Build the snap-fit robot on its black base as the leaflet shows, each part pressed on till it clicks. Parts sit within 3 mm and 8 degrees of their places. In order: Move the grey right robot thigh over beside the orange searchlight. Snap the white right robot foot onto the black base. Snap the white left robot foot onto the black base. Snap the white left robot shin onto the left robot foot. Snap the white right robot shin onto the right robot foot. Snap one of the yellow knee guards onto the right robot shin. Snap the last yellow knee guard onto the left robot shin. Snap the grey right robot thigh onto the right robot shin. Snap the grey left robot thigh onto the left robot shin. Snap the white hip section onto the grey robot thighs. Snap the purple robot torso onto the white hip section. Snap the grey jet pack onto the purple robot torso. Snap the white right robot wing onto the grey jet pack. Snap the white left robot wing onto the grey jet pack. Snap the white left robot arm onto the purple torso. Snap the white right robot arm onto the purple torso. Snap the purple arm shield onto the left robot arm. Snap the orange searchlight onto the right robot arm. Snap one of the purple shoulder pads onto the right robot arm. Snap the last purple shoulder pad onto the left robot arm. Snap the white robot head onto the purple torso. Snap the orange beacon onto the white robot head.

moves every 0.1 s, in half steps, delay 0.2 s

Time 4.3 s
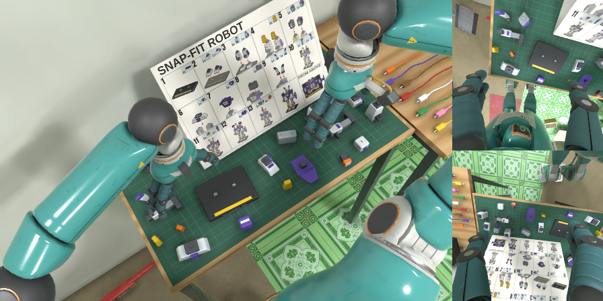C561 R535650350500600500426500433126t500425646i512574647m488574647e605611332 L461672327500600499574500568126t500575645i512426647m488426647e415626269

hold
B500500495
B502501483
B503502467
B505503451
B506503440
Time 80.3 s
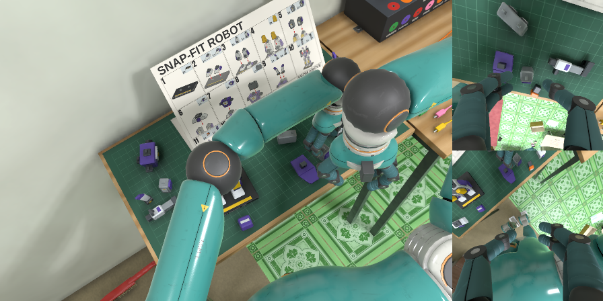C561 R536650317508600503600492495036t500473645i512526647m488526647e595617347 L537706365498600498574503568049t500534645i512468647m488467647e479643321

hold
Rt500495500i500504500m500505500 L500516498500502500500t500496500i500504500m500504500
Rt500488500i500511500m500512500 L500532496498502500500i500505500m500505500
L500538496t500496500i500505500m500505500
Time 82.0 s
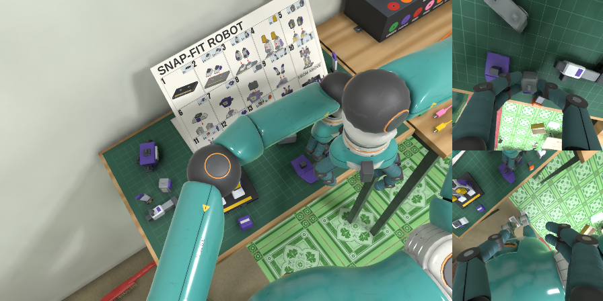C561 R536650317508600503600492495058t500461645i512537646m488537647e595617347 L537715364498600498574503567023t500523645i512483647m488483647e478647322

L500496500i500506498
L494474500i500507498m500507498
L482450503500504500500
L448442506500524500500
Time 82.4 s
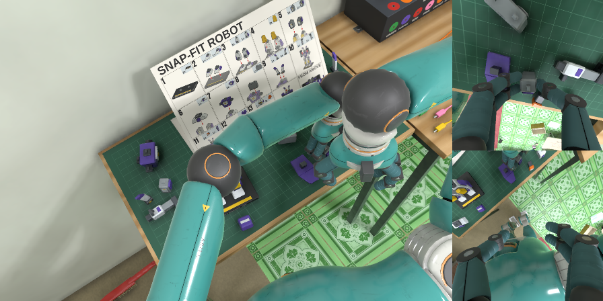C561 R536650317508600503600492495058t500461645i512537646m488537647e595617347 L537714364498600497574503567021t500521645i512483647m488482647e478647322

L414446510500548500500
L398454511500564498500e402466502
L396464509500572498500e404474498
L400468503500576500500
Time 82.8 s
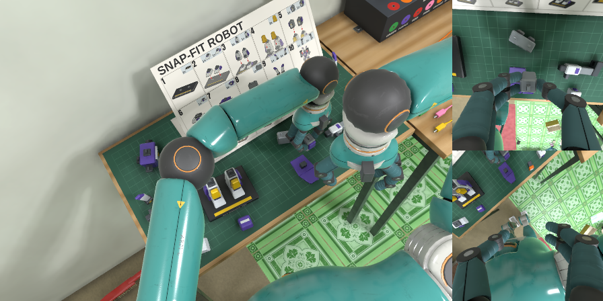C561 R536650317508600503600492495058t500461645i512537646m488537647e595617347 L524702366498600499588503547021t500521645i512483647m488482647e467640323

L406468494500578500500
L409470482500580500500
L411470472500580500500
L416470460500580500500
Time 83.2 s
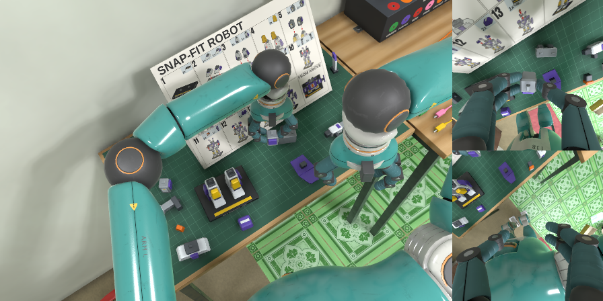C561 R536651317508600503600492495058t500461645i512537646m488537647e595616347 L503695366499600500600501492021t500521645i512483647m488482647e446636321

L422468450500578502500
L425468439500576502500
L427472431500574502500e416490448
L431478429500564502500e421490444
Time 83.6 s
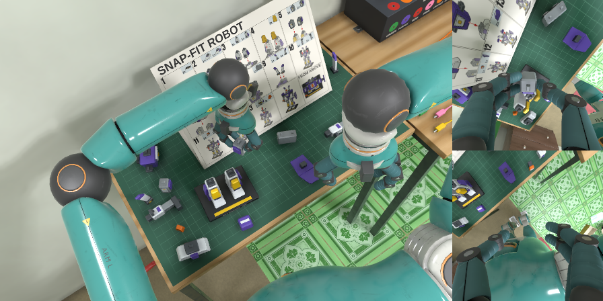C561 R536650317508600503600492495058t500461645i512537646m488537647e595617347 L485688357499600502578502438021t500521645i512483647m488482647e426634314

L437484437500552502500e429498445
L456504458498534500500e454506464
L477524477498516500500
L494520492
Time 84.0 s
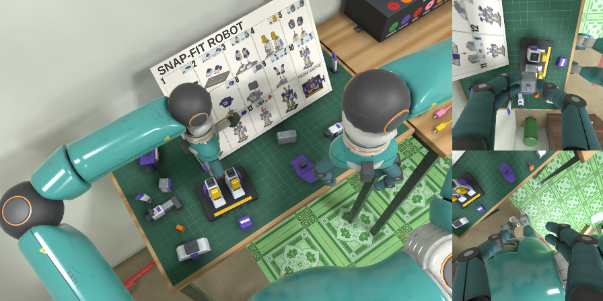C561 R536650317508600503600492495058t500461645i512537646m488537647e595617347 L470684343499600504544504410021t500521645i512483647m488482647e408632302

hold
L500500500
hold
hold
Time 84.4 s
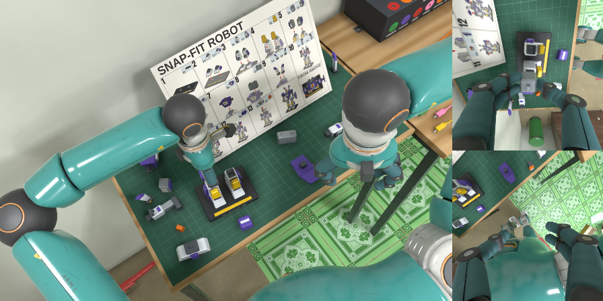C561 R536650317508600503600492495058t500461645i512537646m488537647e595616347 L469687341500600503540503409021t500521645i512483647m488482647e405634300

hold
L500504500498502500500
L500508496498506502500
L500510496
L500510498500504500500
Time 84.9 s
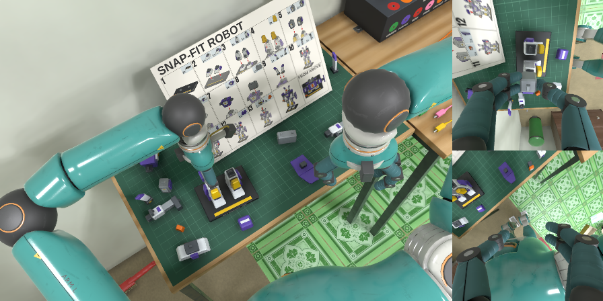C561 R536650317508600503600492495058t500461645i512537646m488537647e595616347 L469688341499600502540502408021t500521645i512483647m488482647e405634300

L500510500
L500512500
L502512500
L502512500
